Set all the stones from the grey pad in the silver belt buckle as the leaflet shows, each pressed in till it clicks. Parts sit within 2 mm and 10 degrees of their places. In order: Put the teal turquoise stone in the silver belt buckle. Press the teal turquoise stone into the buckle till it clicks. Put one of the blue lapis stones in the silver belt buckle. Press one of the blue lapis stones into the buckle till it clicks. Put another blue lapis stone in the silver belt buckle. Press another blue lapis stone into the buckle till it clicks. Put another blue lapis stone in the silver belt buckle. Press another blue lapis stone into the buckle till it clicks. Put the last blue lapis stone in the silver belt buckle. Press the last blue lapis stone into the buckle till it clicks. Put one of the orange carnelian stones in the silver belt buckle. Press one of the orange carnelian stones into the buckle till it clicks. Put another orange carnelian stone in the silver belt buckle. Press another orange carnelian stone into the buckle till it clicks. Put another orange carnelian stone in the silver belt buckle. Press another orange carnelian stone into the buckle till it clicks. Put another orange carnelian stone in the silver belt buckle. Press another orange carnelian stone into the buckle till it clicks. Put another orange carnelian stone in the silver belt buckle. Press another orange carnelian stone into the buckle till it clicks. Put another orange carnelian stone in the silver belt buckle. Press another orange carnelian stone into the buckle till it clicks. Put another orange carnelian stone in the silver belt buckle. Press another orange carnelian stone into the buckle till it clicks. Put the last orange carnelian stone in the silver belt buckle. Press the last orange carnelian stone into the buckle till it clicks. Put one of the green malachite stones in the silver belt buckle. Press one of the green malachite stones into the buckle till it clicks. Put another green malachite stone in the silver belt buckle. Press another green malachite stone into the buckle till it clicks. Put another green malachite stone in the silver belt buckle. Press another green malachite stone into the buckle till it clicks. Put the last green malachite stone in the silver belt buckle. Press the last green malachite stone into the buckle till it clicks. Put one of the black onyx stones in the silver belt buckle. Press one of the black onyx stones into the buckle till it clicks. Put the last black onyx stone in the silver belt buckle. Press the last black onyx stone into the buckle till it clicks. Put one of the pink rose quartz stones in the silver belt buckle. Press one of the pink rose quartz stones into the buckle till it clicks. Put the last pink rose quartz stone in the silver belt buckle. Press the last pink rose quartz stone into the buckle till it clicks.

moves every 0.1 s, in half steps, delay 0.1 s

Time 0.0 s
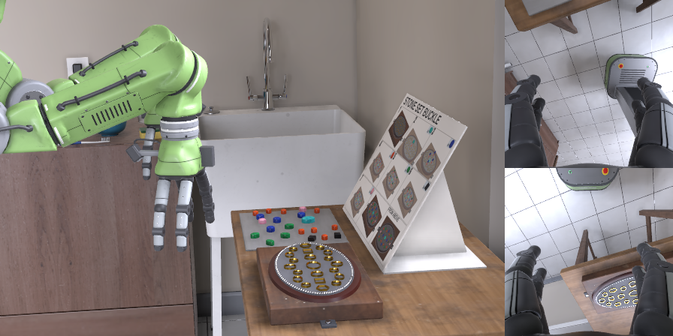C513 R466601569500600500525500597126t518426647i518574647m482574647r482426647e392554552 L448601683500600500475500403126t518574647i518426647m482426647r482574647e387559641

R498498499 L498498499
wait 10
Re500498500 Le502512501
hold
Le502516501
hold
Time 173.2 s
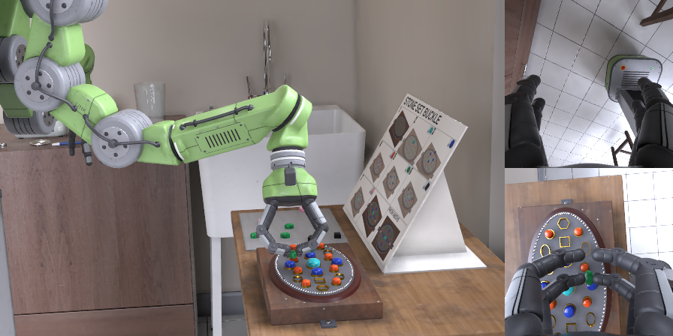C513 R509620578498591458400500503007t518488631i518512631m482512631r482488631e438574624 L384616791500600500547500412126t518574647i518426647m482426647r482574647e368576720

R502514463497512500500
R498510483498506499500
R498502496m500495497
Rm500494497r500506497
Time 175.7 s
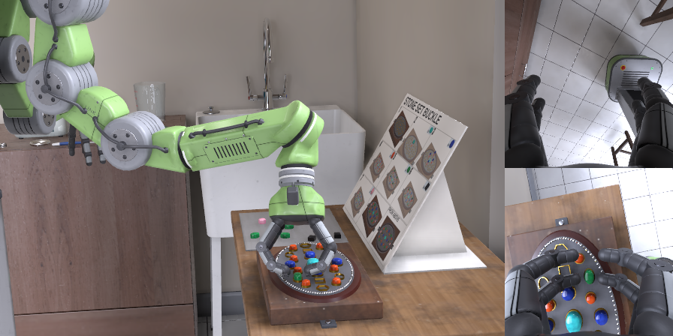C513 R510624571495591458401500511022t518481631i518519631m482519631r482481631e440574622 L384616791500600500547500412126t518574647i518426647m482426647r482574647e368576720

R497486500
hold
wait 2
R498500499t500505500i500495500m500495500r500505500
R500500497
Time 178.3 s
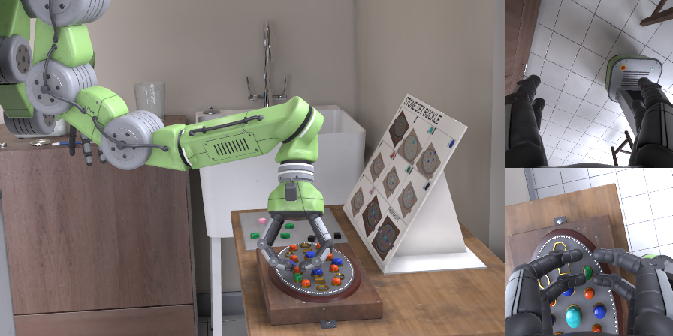C513 R509621575494591459401500515018t518482632i518516630m482516631r482484631e439574623 L385616791500600500547500412126t518574647i518426647m482426647r482574647e368576719

R476484596499522502500r500497500
R475496604500524500500
R475498604500524500500
R475500604502524501500
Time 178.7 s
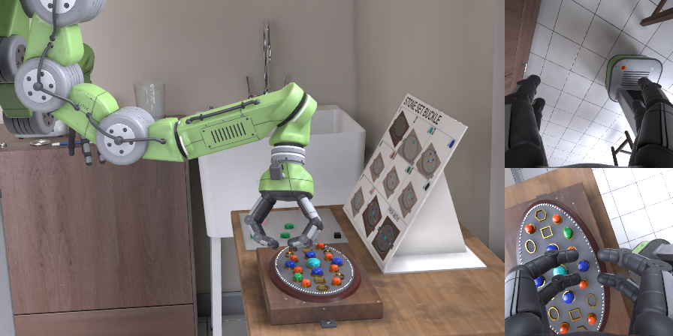C513 R504619596488590459404501530021t518481631i518518630m482519631r482481631e435573629 L384616792500600500547500412126t518574647i518426647m482426647r482574647e368576720

R476500602502526501500
R476500602502526501500
R477500605502526501500
R475500606502524501500
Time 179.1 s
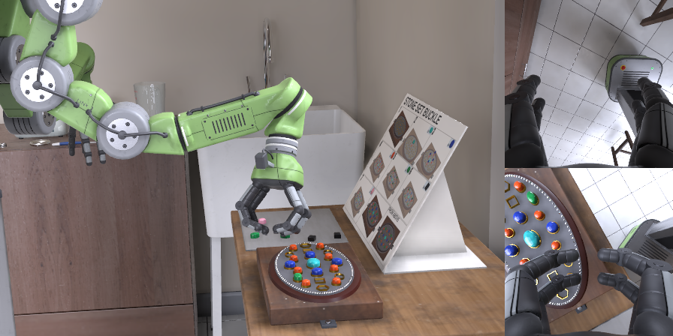C513 R499619617481590462411501546021t518481631i518519630m482519631r482481631e435571633 L384616791500600500547500412126t518574647i518426647m482426647r482574647e368576720

R475500606502524501500
R475500604502524501500
R476504602503526500500
R476512602503526500500
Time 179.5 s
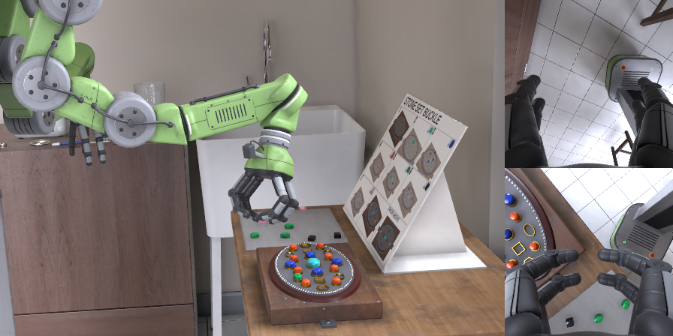C513 R494620639475590465420501560021t518481631i518519630m482519631r482481631e436566637 L384616791500600500547500412126t518574647i518426647m482426647r482574647e368576720

R478518600503526500500
R479530586502524501500
R484540567502524501500
R490542541503520500500
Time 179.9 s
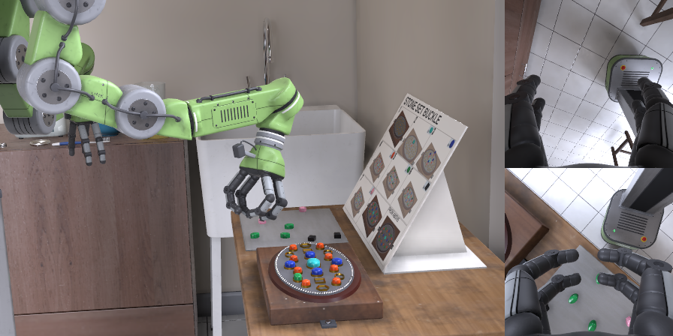C513 R490626656469590469431501572021t518481631i518519630m482519631r482481631e440566643 L384616792500600500547500412126t518574647i518426647m482426647r482574647e368576719

R494534521503516500500
R496520505
hold
hold
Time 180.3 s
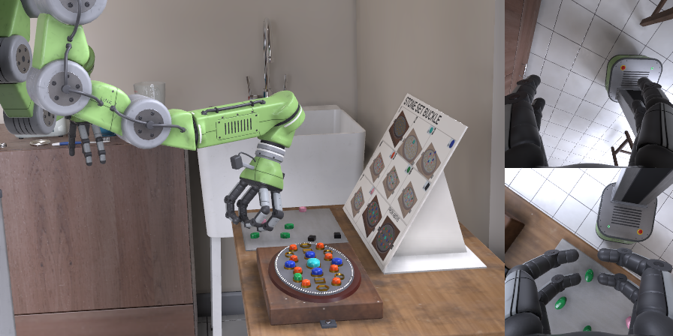C513 R490631659467590473436500577021t518481631i518519630m482519631r482481631e441570643 L384616791500600500547500412126t518574647i518426647m482426647r482574647e368576719

R498500499501500498500
hold
hold
R500508500
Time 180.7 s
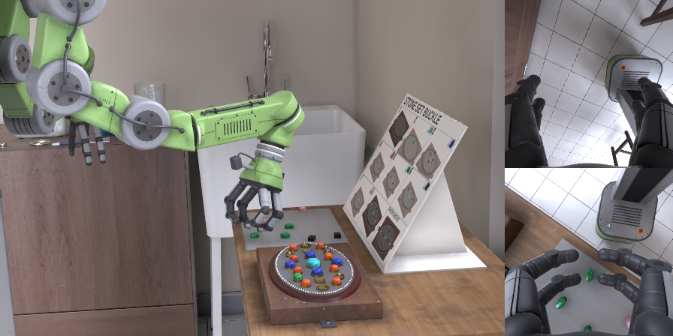C513 R490631659467591473436500577021t518481631i518519630m482519631r482481631e440570643 L384616791500600500547500412126t518574647i518426647m482426647r482574647e368576719

R500518500
R500522500
R500518500e502506501
R498510499e502500501
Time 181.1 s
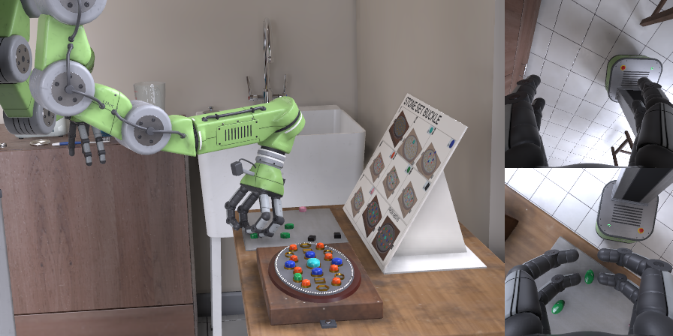C513 R490635660467590473436500577021t518481631i518519630m482519631r482481631e441573643 L384616791500600500547500412126t518574647i518426647m482426647r482574647e368576719

Re500500500
hold
hold
Rt500504500i500497500m500498500r500502500
Rt500506500i500495500m500496500r500505500
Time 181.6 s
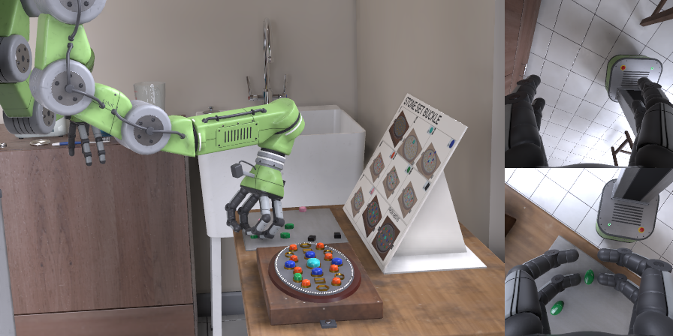C513 R490635660468591473436500577020t518482631i518518630m482519630r482481630e441572643 L384616791500600500547500412126t518574647i518426647m482426647r482574647e368576719

Rt500506500
Ri500495500m500496501r500504501
Rt500502500m500496501r500504501
Rt500500499i500497498m500498499r500502499
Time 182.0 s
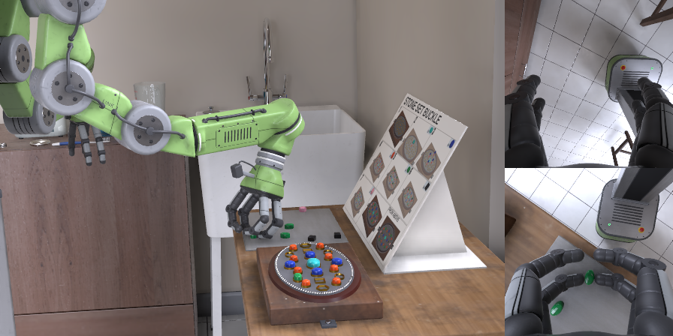C513 R490635660468591473436500577008t518488631i518512631m482514630r482486630e441572643 L384616791500600500547500412126t518574647i518426647m482426647r482574647e368576719

Rt500504497i500492496m500492496r500508496
Rt500507495i500487492m500487492r500513492
Rr500513493
R498500499t500503498i500495497m500489494r500511494
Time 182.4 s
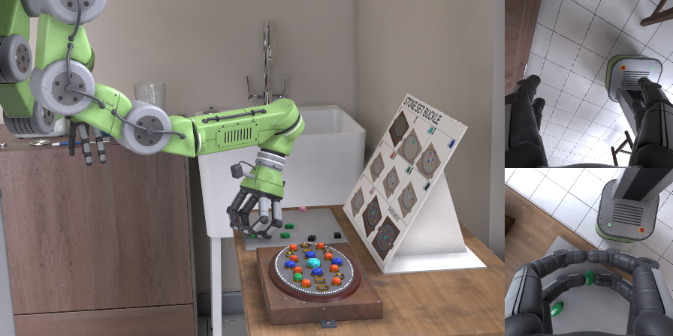C513 R490635659467591473436500577000t518492627i518504626m482513629r482488629e441573643 L384616791500600500547500412126t518574647i518426647m482426647r482574647e368576719

R498498499t500497504i500507505m500499502r500500502
R498490499
R501480496m500498502r500500502
R506462487500494500500
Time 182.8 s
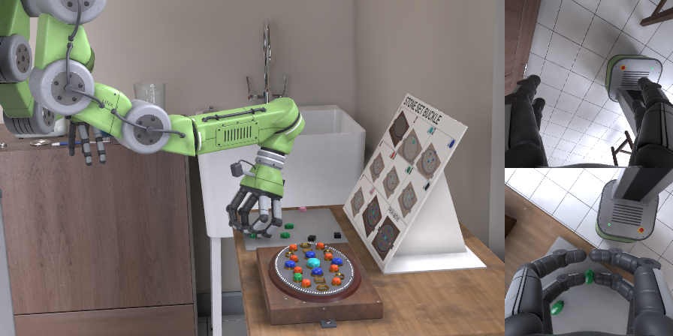C513 R490633659468591473436500577004t518489631i518510630m482513632r482487631e441571643 L384616791500600500547500412126t518574647i518426647m482426647r482574647e368576719

R509448474500486500500r500502500
R520442447500476500500m500497499
R529446423499470502500r500503499
R537460407499466502500m500497498
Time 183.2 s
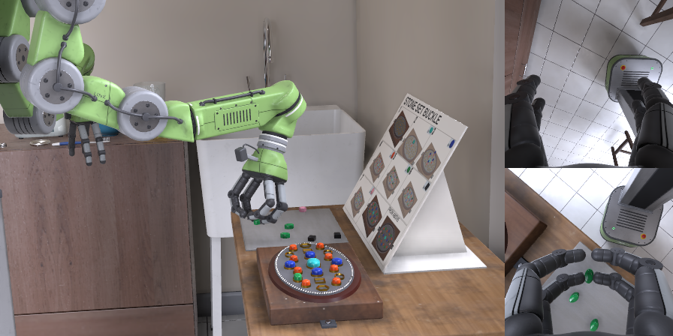C513 R494623650472591469426500567006t518489631i518511631m482513632r482487632e440563641 L384616792500600500547500412126t518574647i518426647m482426647r482574647e368576719

R542476398500466500500r500503498
R546488393500466500500m500496498r500504498
R546496393497464500500m500496498
R545500394497464500500r500504498
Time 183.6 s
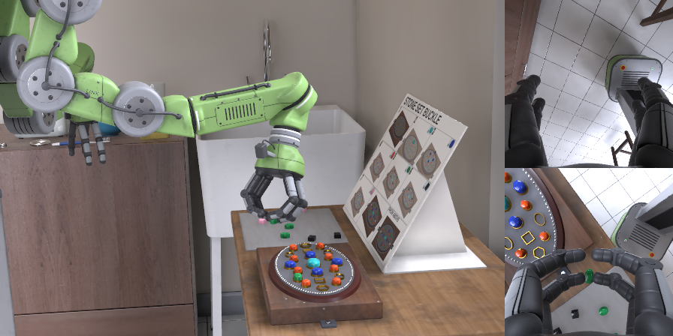C513 R503619628479591464412499547006t518489631i518511631m482512632r482487632e441563636 L384616791500600500547500412126t518574647i518426647m482426647r482574647e368576719

R543500396498464499500m500496497r500504497
R543498396500464497500
R546498396500464497500r500504497
R546500396497464497500m500496497
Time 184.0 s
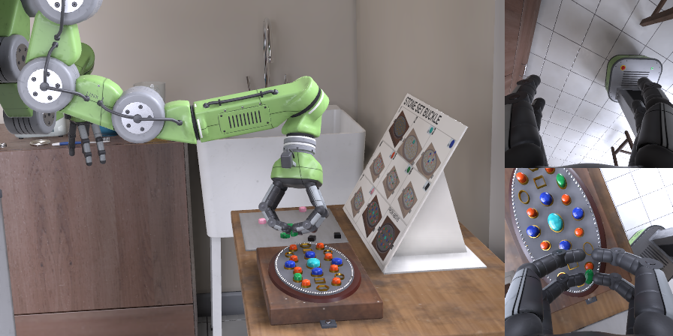C513 R513619607489591460403499524006t518489631i518511631m482512631r482488631e443565631 L384616791500600500547500412126t518574647i518426647m482426647r482574647e368576719

R546500396497464497500r500505498
R545500397500464497500
R544498399500466497500m500495498
R540500409500466497500
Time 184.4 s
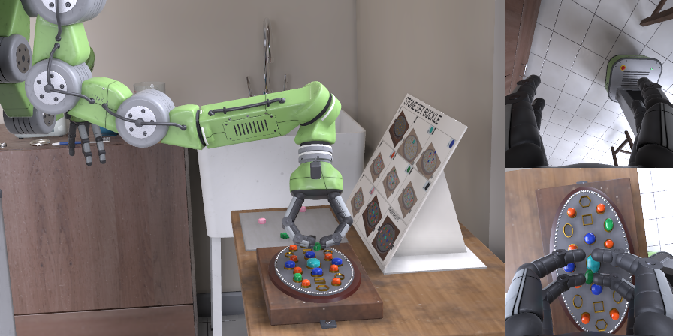C513 R522619586499591458400499500006t518489631i518511631m482512631r482488631e447565625 L384616791500600500547500412126t518574647i518426647m482426647r482574647e368576719

R536504421500466497500
R525512443500470497500r500505498
R516514464497478497500
R508510484497488497500m500494497
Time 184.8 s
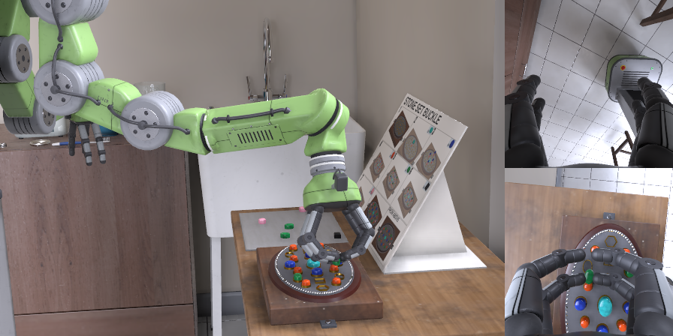C513 R529622573508591459402499479006t518489631i518511631m482512631r482488631e450566621 L384616791500600500547500412126t518574647i518426647m482426647r482574647e368576719

hold
hold
R497498500501500498500
Rr500506498
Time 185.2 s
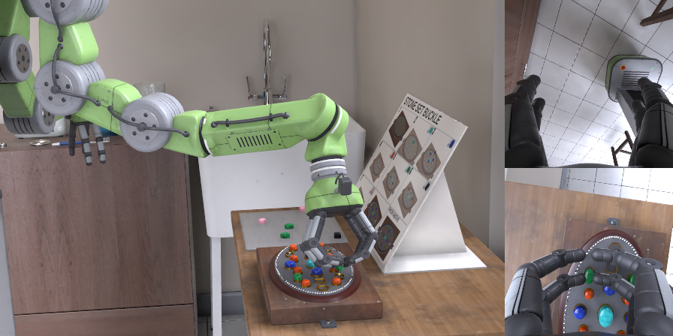C513 R529622573509591459403500478006t518489631i518511631m482512631r482488631e449566620 L384616791500600500547500412126t518574647i518426647m482426647r482574647e368576719

Rm500494497
hold
Rr500506497
R499502502m500493497
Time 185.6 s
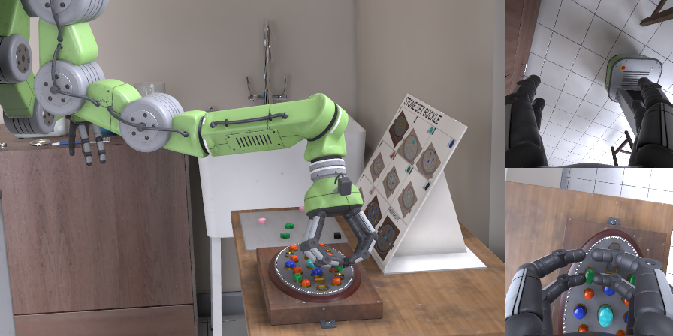C513 R529622573509591459403500478006t518489631i518511631m482512631r482488631e449566620 L384616791500600500547500412126t518574647i518426647m482426647r482574647e368576719

R499510502
R497518500
R498518499
R498512499
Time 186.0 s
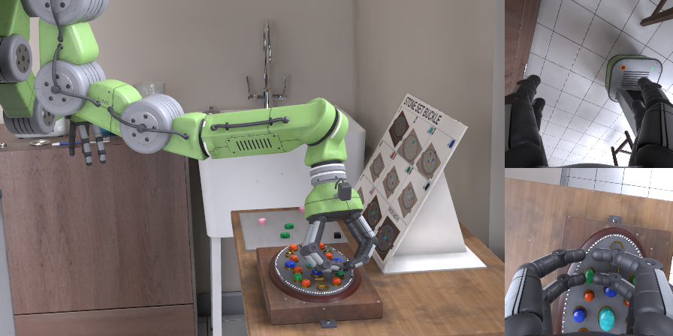C513 R529625573509591459403500478006t518489631i518511631m482512631r482488631e449567620 L384616791500600500547500412126t518574647i518426647m482426647r482574647e368576719

R498506499r500506497
hold
Rm500493497r500506497
hold
Rt500497500i500503500m500496497r500503497
R497504500t500492500i500508500m500502498r500497498
